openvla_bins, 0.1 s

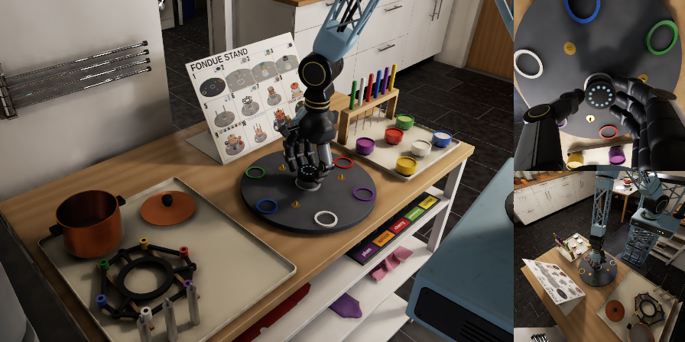R 138 -8 1159, -2 81 59, -47 -53 70, 53, tips 0 -38 176, 30 31 177, 0 39 179, -30 31 178. Camera 727, 0 -82 -57

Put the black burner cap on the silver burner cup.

128 128 128 128 128 128 63 128 129 127 128 128 128 128 128 128 128 128 128
